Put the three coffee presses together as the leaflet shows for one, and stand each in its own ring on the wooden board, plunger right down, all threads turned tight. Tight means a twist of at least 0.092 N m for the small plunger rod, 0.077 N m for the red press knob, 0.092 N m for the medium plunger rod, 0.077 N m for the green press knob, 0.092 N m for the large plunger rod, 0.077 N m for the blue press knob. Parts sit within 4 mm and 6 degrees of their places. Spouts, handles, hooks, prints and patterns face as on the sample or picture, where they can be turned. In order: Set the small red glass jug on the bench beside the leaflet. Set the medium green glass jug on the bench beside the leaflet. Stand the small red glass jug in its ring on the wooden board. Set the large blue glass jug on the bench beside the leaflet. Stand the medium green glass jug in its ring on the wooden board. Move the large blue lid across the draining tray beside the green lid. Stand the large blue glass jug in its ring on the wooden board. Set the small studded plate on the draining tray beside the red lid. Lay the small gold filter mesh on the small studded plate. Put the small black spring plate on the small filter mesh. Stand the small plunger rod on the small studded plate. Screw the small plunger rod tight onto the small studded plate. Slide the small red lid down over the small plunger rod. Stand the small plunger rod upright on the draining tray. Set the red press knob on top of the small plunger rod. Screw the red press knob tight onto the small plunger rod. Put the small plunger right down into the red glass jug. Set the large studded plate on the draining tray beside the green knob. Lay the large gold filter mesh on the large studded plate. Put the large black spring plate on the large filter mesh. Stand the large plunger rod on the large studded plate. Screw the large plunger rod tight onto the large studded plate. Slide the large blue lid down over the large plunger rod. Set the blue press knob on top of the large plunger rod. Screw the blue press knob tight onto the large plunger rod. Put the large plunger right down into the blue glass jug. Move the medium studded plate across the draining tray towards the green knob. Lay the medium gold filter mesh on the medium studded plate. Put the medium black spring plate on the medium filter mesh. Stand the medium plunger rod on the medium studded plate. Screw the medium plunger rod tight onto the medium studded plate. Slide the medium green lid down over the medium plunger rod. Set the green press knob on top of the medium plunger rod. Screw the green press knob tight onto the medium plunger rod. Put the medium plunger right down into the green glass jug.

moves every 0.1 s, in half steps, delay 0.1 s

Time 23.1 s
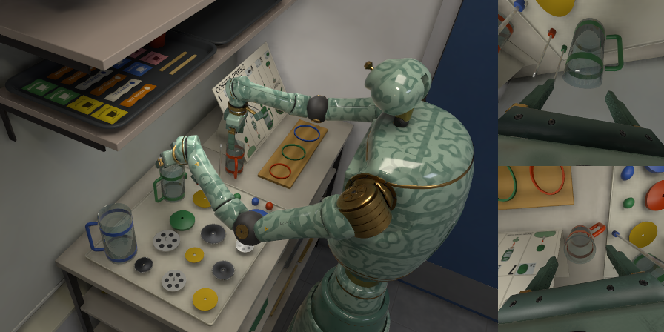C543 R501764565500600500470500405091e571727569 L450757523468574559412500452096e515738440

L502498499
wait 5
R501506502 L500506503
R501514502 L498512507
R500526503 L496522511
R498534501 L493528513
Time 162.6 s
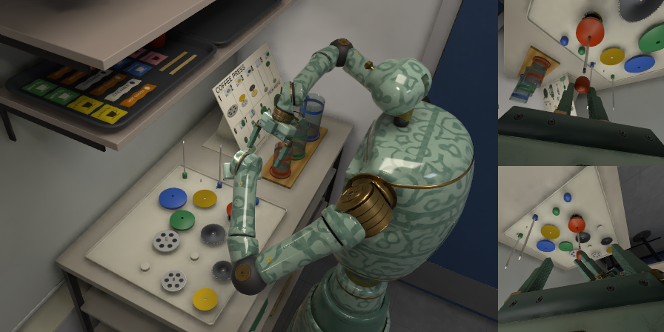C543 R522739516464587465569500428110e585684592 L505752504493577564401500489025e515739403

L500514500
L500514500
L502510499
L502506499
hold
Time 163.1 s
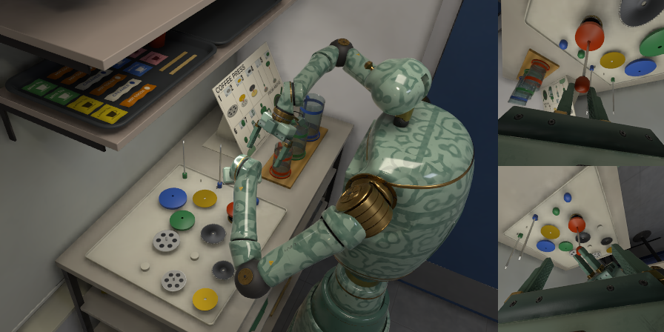C543 R522739516464587465569500428110e585684592 L506756504493577564401500489025e517742403

L500502500
hold
hold
L500502500498500501516
hold
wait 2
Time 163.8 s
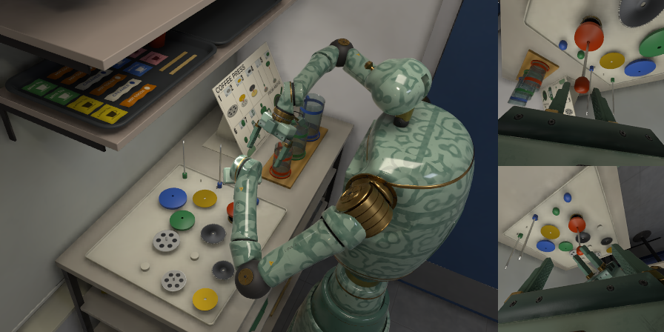C543 R522739516464587465569500428110e585684592 L506756504493577564401500489041e517742403

R498502497503496498460 L502502499503500500500
R491506492509490495460 L500510497506500501500
R480514485517482492460 L501522494510500500500
R469522474524474486468 L501534492516500500500
R461528467531466481500 L503542490520500502500
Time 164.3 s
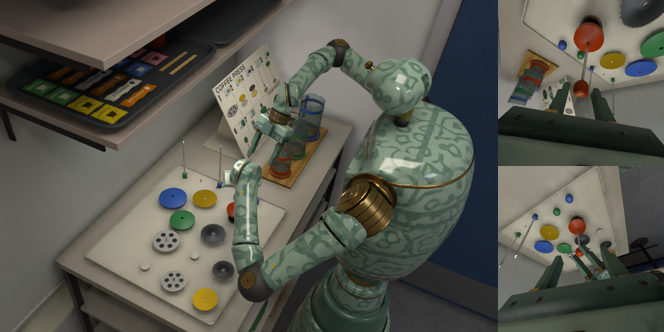C543 R520740514469590468574502433068e580683588 L506758504493574567401500489041e520744400

R456530463534462478500 L502546493524500504500
R456528466535462480500 L502548499524500504500
R457528468534462481500 L499550506522500503500e556536481
R465522474529468485500 L500548510522500503500
R474516483520478490500 L500546513522500503500
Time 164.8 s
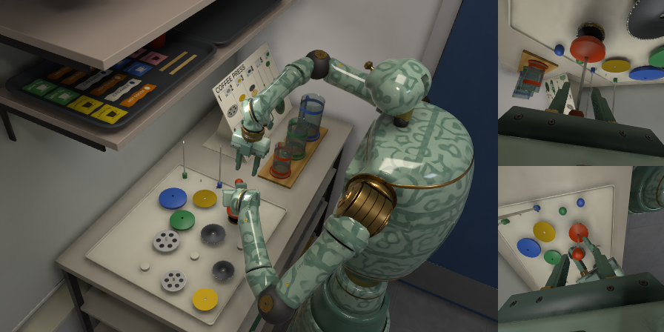C543 R509748505494599491593502462045e561683562 L506771503492560580401500490041e534753392

R485508491512488496500 L500538510518500504500
L501526507512500503500
R500500500 L501516504508500501460
R500498500500500500500
hold
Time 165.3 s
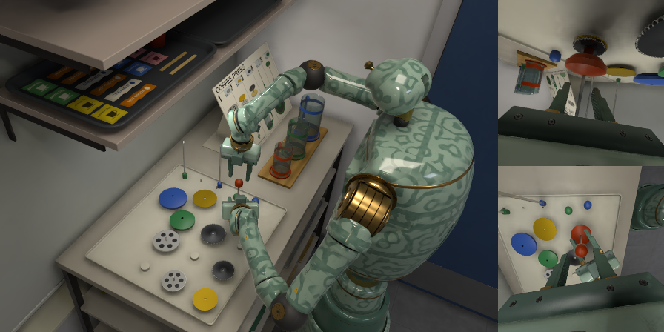C543 R505751503500600500596500473045e556684551 L505780506491547588401500490026e541758392

hold
R503500500
hold
hold
hold
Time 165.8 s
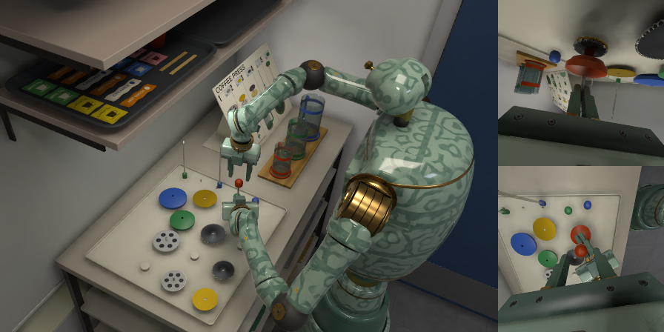C543 R505751503500600500596500473045e556684551 L505780506491547588401500490004e541758392

hold
hold
L503498500
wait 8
R500502500500492500500
R499506498500482500500
R500514497500466500500
R500518497500452500500
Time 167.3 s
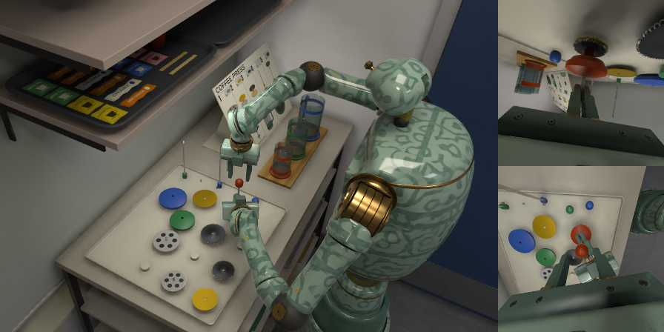C543 R505752503500600500598500482045e556685551 L506780506491547588401500490004e541758392

R500522497500442500500
R502524499500440500500
R502522499500442500500
R500520500500446500500
R500516500500458500500
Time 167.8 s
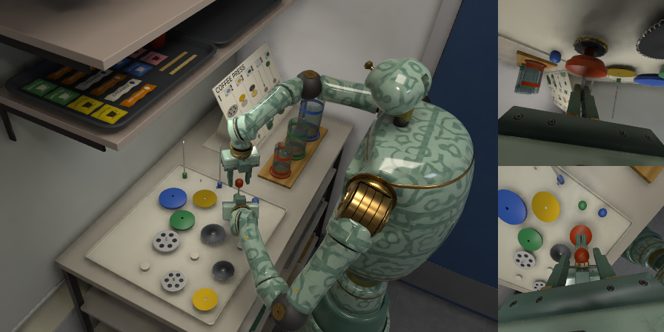C543 R505758502500600501594500533045e556693552 L506780506491547588401500490004e541758392

R500510500500466500490
R500504500500448500500
R503500500499420498500
R500498500499406498500e501518502
R500500500500402500500
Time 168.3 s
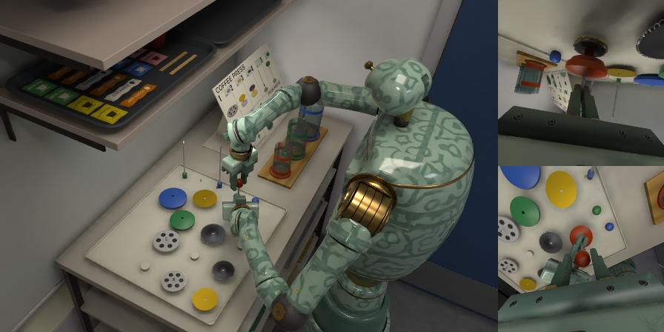C543 R505760503500600500564500577035e556699552 L506780506491547588401500490004e541758392

R502500499500402500500
R502498499500402500500
R500498500500402500500
R500500500500402500500
R500500500500402500500
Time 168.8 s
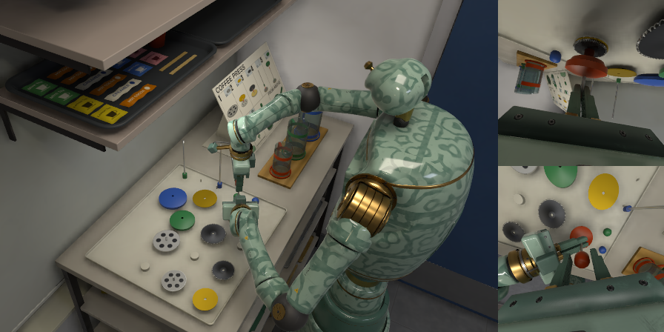C543 R505760503500600500480500598035e556705552 L506780506491547588401500490004e541758392

R502498499502400499500
R502498499502400499500
R500498500499402498500
R500500500499402498500
R500500500500408500486
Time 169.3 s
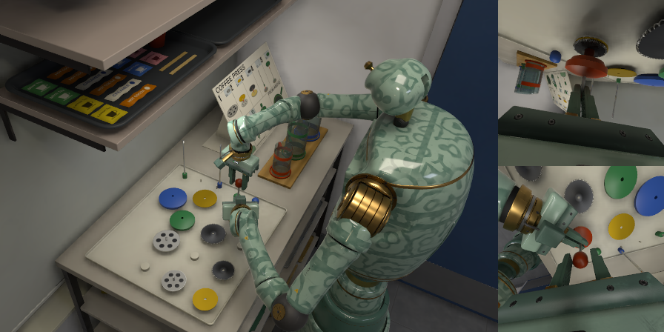C543 R505760503500600500411500545035e557712551 L506780506491547588401500490004e541758392

R500500500500442500500
R501500502500478500500
hold
hold
R500500500501502502493 L503498500
R500500500501502502504
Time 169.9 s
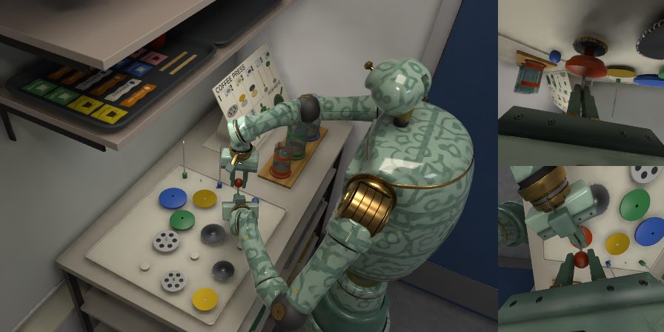C543 R505760502500600500401500511026e558715550 L505780506491547588401500489004e541758392

hold
R500500500500500500500
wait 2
R500500500500546500500
R500500500501592502500
R500500500501612502500
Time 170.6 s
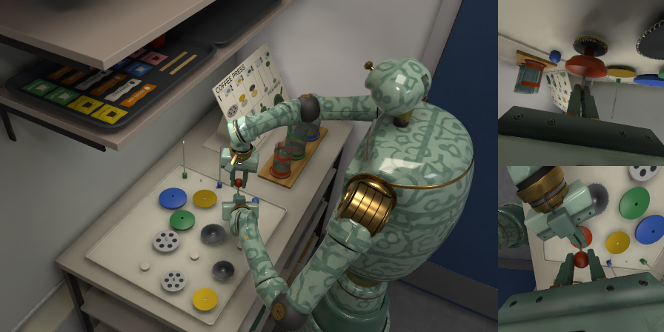C543 R505760502500600500402500522026e558714550 L505780506491547588401500489004e541758392

R500500500501612502500
R500500500500612500500
R502500499500612503500
R502500499500610503500
R502500499500612503500
